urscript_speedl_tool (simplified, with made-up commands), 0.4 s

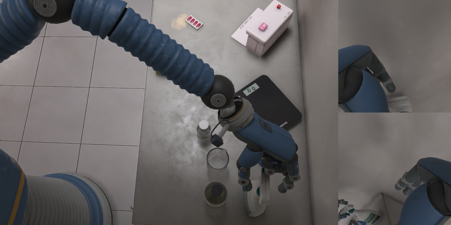R -189 901 -229, 35 34 87, 83 33 -46, 154, tips 26 -17 196, 37 167 199, 7 168 200, -22 168 194. L 176 994 158, -4 83 -56, -100 0 6, 43, tips 26 -27 198, 27 -121 200, 11 -70 120, -19 -65 106. Camera 2162, -8 93 35, 100 9 0

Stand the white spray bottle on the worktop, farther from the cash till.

right: speedl(in_tool([0.000, 0.000, 0.000, 0.00, 0.00, 0.00]), a=5)
right: rq_move(0)
right: set_thumb([0.000, 0.000, 0.000])
right: set_index([0.000, 0.000, 0.000])
right: set_middle([0.000, 0.000, 0.000])
right: set_ring([0.000, 0.000, 0.000])
left: speedl(in_tool([-0.003, -0.001, 0.013, 0.00, 0.00, 0.00]), a=5)
left: rq_move(224)
left: set_thumb([0.001, -0.033, 0.000])
left: set_index([0.005, 0.034, 0.000])
left: set_middle([0.000, 0.000, 0.000])
left: set_ring([0.000, 0.000, 0.000])
